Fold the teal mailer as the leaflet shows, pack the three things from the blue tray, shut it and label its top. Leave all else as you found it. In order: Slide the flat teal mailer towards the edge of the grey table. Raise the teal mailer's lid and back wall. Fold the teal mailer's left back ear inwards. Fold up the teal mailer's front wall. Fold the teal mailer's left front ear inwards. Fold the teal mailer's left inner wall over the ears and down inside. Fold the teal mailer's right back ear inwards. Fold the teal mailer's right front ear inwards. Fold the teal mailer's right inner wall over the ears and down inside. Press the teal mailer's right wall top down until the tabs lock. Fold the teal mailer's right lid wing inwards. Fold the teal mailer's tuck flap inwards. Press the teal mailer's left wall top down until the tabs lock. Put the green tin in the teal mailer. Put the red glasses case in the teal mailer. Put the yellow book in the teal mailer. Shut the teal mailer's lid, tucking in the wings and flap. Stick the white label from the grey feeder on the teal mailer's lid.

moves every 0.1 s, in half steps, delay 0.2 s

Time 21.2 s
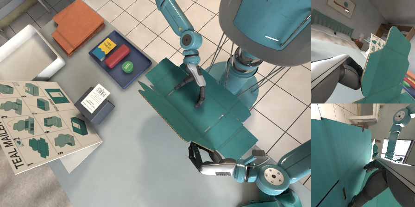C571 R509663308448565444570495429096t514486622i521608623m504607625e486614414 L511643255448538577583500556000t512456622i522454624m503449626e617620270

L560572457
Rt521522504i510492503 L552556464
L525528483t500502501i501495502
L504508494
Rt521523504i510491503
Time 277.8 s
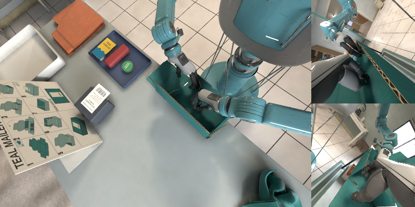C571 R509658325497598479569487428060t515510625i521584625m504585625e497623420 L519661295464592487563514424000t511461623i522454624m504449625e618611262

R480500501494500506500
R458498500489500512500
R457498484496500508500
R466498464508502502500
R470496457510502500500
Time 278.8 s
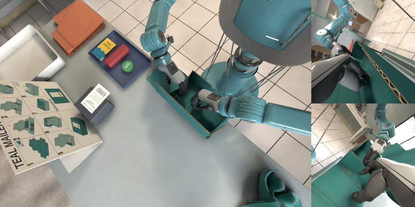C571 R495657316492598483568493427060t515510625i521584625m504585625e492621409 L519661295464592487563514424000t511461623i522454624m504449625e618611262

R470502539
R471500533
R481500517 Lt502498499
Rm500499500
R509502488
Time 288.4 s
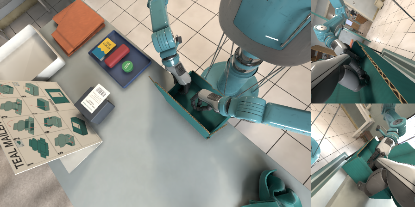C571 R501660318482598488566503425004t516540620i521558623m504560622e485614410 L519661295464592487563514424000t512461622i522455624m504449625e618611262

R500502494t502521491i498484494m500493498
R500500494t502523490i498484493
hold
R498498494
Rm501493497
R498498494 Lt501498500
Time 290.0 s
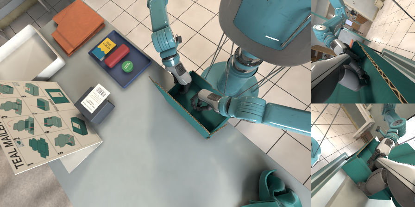C571 R501659318482598488567503426006t516538622i520559624m504559623e485614410 L519661295463592487563514424000t511461623i522454624m504449625e618611262

Rt499492500i500507500m500506500
Rt499489501i501508501m500507501
Rt500490501i502506501
Rt500494501m500503501
Rt500498501i501501501m500502501
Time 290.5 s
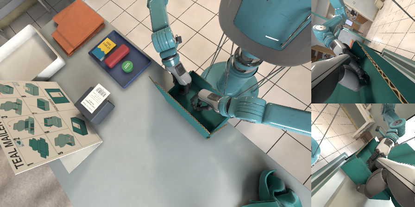C571 R501659317482598488567503426020t515530623i519566624m504566624e485614410 L519661295463592487563514424000t511461623i522454624m504449625e618611262

Rt500499501
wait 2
R498496498
R500476498502502502500
R500454496506502504500
R500440494512502507500i500501500
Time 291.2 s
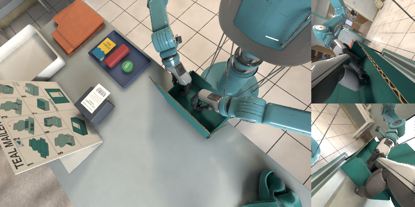C571 R501659317482598488567503426030t515524624i521569626m504569625e485614410 L519661295463592487563514424000t511461623i522455624m504449625e618611262

R502436492518504509500
R509446488522504511500
R513462481524504511500
R521488473524504511500
R523508469520504511500
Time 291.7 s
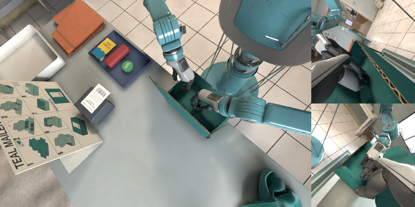C571 R502644316475597499564516425030t515524624i521570626m504569625e481609400 L519661295464592487563514424000t511461623i522455624m504449625e618611262

R517512479
hold
hold
R498502500500500500500
hold
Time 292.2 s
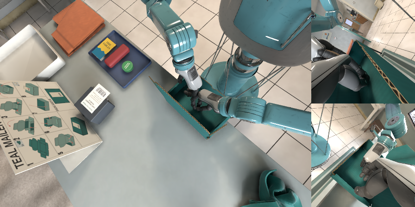C571 R506644312469594513561530427030t515524624i521570626m504569625e483607387 L519661295463592487563514424000t511461623i522454624m504449625e618611262

R498504500
R496510502
R496516502
R496520500
R496520498
R498522498
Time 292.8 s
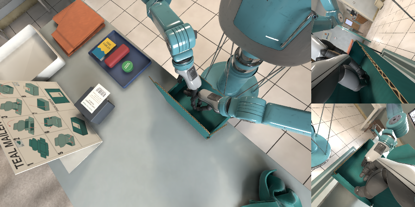C571 R505645313469594513561530426030t515524624i521570626m504569625e483608388 L519661295463592487563514424000t511461623i522454624m504449625e618611262

R498528500
R496534502502498498500t501503500
R494536502t502505500
R490536504t502508500
Rt503510500 Lt502498499
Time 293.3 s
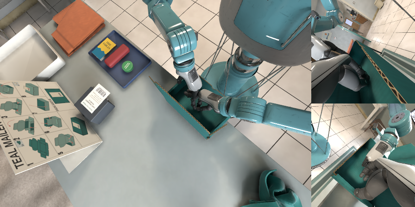C571 R506647312468594512561531427035t513519624i521570626m504569625e484609388 L519661295463592486563514424000t511460623i522454624m504449625e618611262

Rt503511500 Li501496501
Rt504512500
R490524504t504507500i500506500m500506500 Lt502498500
R492486504498500494500t504501500i500512499m500511500
R492446502496498492500t504492500i500517499m500516500
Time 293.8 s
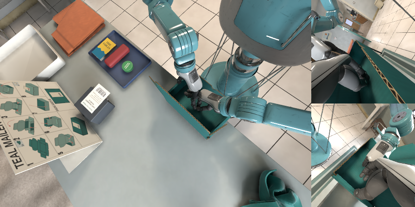C571 R506647312467593513561532427036t513519625i521569626m504569625e484609387 L519661295463592486563514424000t512460622i522453624m504449625e618611262

R490416498493492488500t503486500i500516499
R488416497491484486500t499488500i500509500
R482434497489478481500t498493500i500501500
R478450497487476477500
R476458499487476475500
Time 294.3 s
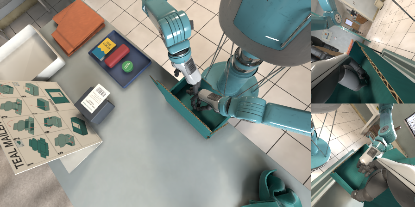C571 R504633312473596508567525430062t517510625i521589625m504586625e480604387 L519661295463592487563514424000t512460623i522454624m504449625e618611262

R476460497487476477500
R476460497487474477500
R476460497487474477500
R476460497487476477500
R476460495487476477500
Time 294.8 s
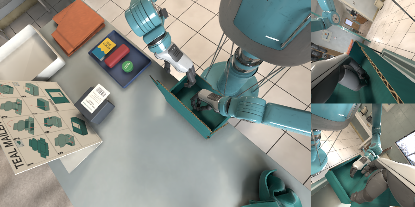C571 R500621312493599492584502445065t516507625i521587625m504586625e477600390 L519661295463592487563514424000t512460623i522454624m504449625e618611262

R476460495487474477500
R472462493487476479500
R461470478491480484500
R451482466493486488500
R454508460496492494500
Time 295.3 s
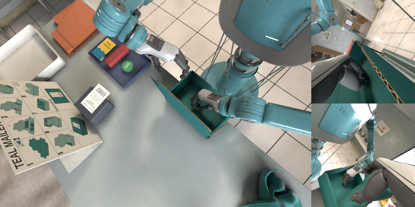C571 R494609311516597481592478467065t516507625i521587625m504586625e476597387 L519661295463592487563514424000t512460623i522454624m504449625e618611262

R463534466
R479554481
R490560494500504502500
R502540502498512504500
R510516506496522508500 Lt501499499
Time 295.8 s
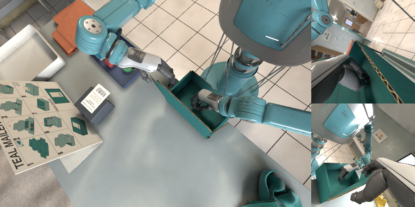C571 R485613303523595479592472474065t516507625i521587625m504586625e478593377 L519661295463592487563514424000t512460623i522454624m504449625e618611262

R514502509494526510500 Li502495502
R514502509494528510500
R514502507494528508500
R514502507494528508500
R516500505496530504500
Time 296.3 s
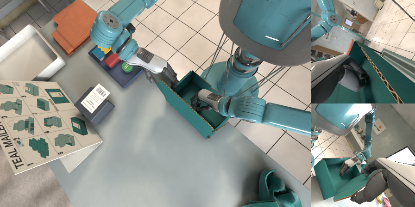C571 R487618305512595472588476459065t515507625i521587625m504586625e478601388 L519661295463592487563514424000t512460622i522454624m504449625e618611262

R516500503498536502500
R516502501498538500500m500501500
R516502499498538500500 Li501495502
R516502497500536500500 Lt502498500
R516502495500530500500t502502500
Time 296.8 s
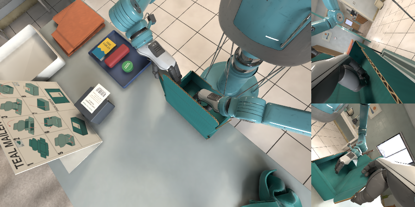C571 R491618306499594467573478435066t514506625i521587625m504586625e479606400 L519661295463592487563514424000t512460622i522454624m504449625e618611262

R510502494500518500500t503502500
Rm500502501
Rt504502500m500503501
R498502496500500498500t504502500
Rm499502500
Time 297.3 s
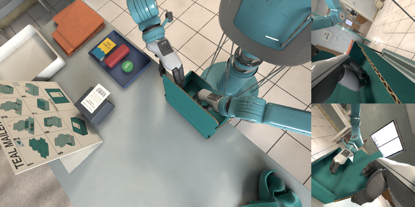C571 R493618306491594467558478422066t513506624i521587625m504586625e480608403 L519661295464592487563514424000t512460622i522454624m504449625e618611262

Rt504503500
R504502496500508500500
R512502493500520500500t505503500m499502500
R521502485500528500500 Lt501498500
R529502475500530500500
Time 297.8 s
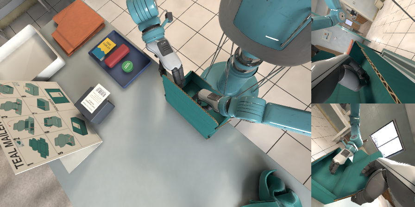C571 R494618306491594467557477421065t514507624i521587625m504587625e480608403 L519661295464592487563514424000t512460622i522454624m504449625e618611262

R531502469500524500500
R529504467500514500500
R519502473
hold
R492502504
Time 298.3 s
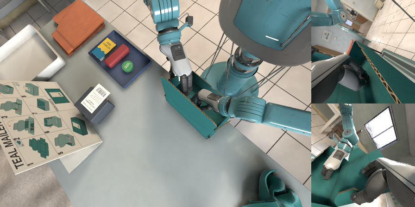C571 R500618300485594469540477411066t516506624i521587625m504588625e484612397 L519661295464592487563514424000t511460623i522454624m504449625e618611262

R475502519500496500500
R467502525500486500500t500503501m500499500
R467502521502472498500
R469500517502462498500t498502501
R469500513500460498500t498501500
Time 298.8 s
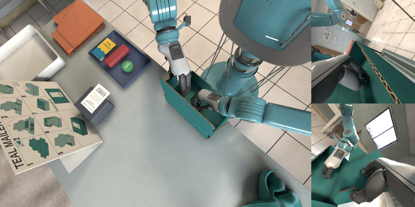C571 R498618302486594469543477413065t518508624i521587625m504588625e482610400 L519661295463592487563514424000t511460623i522454624m504449625e618611262

R477474521500470500500t498500500
R491432534500486500500t498498500
R499416534500500492500
R495430522497508480500
R490454508495512470500
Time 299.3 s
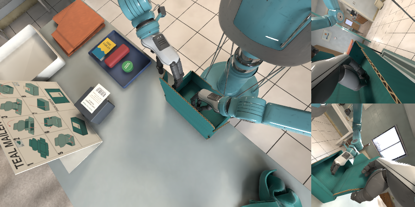C571 R492611309495594466565477428064t516508625i521587625m504588626e477603403 L519661295464592487563514424000t511460623i522454624m504449625e618611262

R488472497496512464500
R488482491494514462500
R488484489494514462500
R486484491494514464500
R486484491494514464500
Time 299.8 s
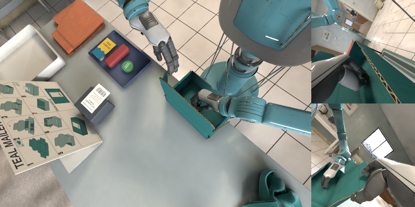C571 R491599311516591462549459423065t515507625i521587625m504588626e476603406 L519661295464592487563514424000t511460623i522454624m504449625e618611262

R488484491494514464500
R488484489494514464500
R488486489494514462500
R491488488494514462500
R497500466495512472500
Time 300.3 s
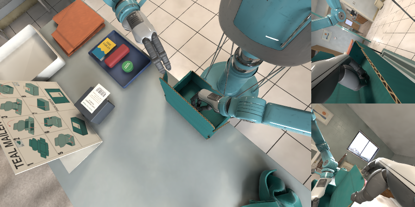C571 R490593309539579453523442422065t515507625i521587625m504588626e480607408 L519661295464592487563514424000t511460623i522454624m504449625e618611262

R507518436497508484500
R511522436
R505514466
R500506492500500500500
hold
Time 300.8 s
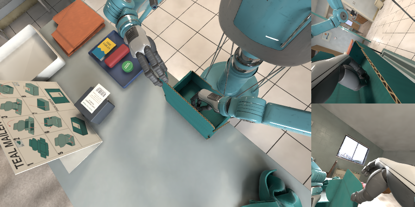C571 R490594299551567446503436423065t515507625i521587625m504588626e484612401 L519661295464592487563514424000t511460623i522454624m504449625e618611262

R498502498
R498506496
R505528488
R511552478502500498500
R511564472502500496500
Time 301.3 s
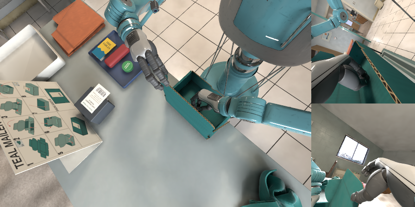C571 R491595298551567446503436423065t515507625i521587625m504588625e484613401 L519661295464592487563514424000t511460623i522454624m504449625e618611262

R511558474500500500500
R511536488491500512500
R510514502481500521500e513514517
R510502508477500525500
R510502508477498527500
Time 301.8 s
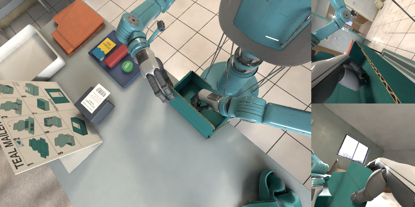C571 R494607293550567445504435424065t515507625i521587625m504588626e489618399 L519661295464592487563514424000t511460623i522454624m504449625e618611262

R508502504479496525500
R508502504483496523500
R508500504485496521500i500497501m500499500
R508502504485494521500t500506500i500493501m501497500
R506502502485494523500t500513499i500490500m501495499
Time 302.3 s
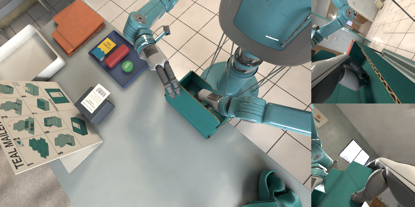C571 R496607295536565433522424439066t516507625i521587625m504588626e493621403 L519661295464592487563514424000t511460623i522454624m504449625e618611262

R506504502485494525500t499519498i500488499m500494499
R508506502485492527500t498515498i500492499
R510506502485490531500t496506499i501498500m499500500
R512508503483490533500t496498500i501502500m500502500
R512508503482488535500t495495501i501504501m500503501
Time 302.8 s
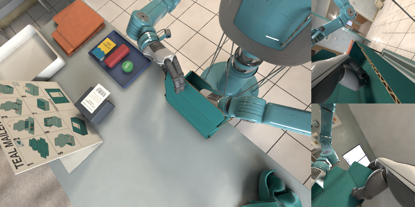C571 R498607297526562426541423451046t520519624i520578625m504581625e495623404 L519661295463592487563514424000t511460623i522454624m504449625e618611262

R512510503486488537500t494493501i501505501m500503501
R510512500490490540500t494492500i501505500
R510514500490490540500t494491500m500502500
R510520500488492540500i502503500
R510532504484494537500t494490501
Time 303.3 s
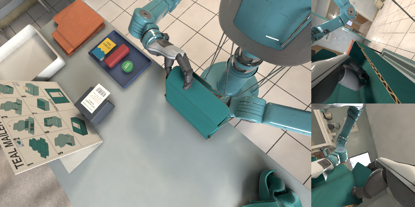C571 R501608298514558420567435465050t522519624i519582625m504585626e495623405 L519661295463592487563514424000t511460623i522454624m504449625e618611262

R510546506479496533500i502504501
R504556500477498531500t494491500
R498556494479498527500
R496540494487498517500t496499500i502491500m500493500
R496514496498500506500i502488500m500492500
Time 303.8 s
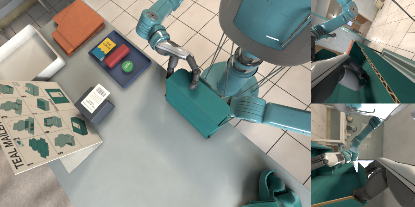C571 R503614300501546411585454477056t519515625i519586626m504586625e500627409 L519661295463592487563514424000t511460623i522454624m504449625e618611262

R496476494510500492500
R498448498515500487500
R505438518513500489500t500493500i501506500m500508500
R508442538i501509500
R500456556t498493500i501508499
